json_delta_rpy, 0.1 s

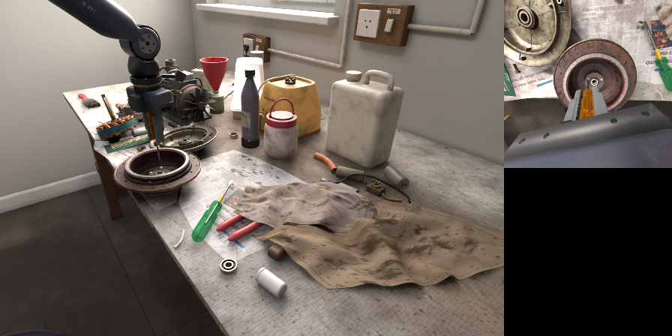R 585 48 129, 1 -1 -100, 32 -95 1, 19. Base. Camera 348 -702 461, 50 71 -49, 82 -58 0

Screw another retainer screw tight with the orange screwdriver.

{"arm": {"position": {"x": 0.2, "y": -0.2, "z": 1.9}, "rotation": {"roll": 0.1, "pitch": 0.0, "yaw": 6.1}, "grip": 0.00}}
